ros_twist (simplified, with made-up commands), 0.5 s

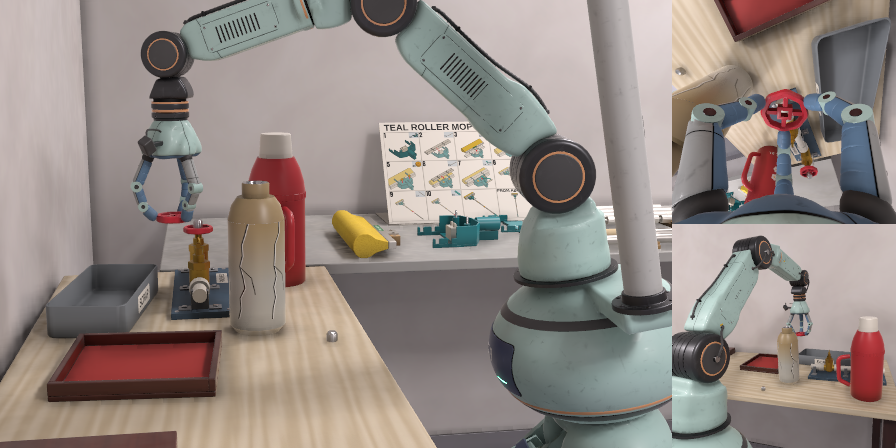R 569 -47 979, 0 1 -100, 68 -73 -1, 51, tips 0 -32 146, 29 17 146, -29 17 146. Base. Camera 373 1413 1227, -5 -98 -18, -100 5 0

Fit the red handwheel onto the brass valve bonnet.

twist: {linear: {x: -0.031, y: -0.221, z: -0.038}, angular: {x: -0.01, y: 0.00, z: 0.56}}
gripper: {position: 0.036}
thumb: {thumb_x: 0.000, thumb_y: 0.000, thumb_z: 0.000}
index: {index_x: 0.000, index_y: 0.000, index_z: 0.000}
middle: {middle_x: 0.000, middle_y: 0.000, middle_z: 0.000}
cmd_vel: {linear: {x: 0.000, y: 0.000}, angular: {z: 0.000}}
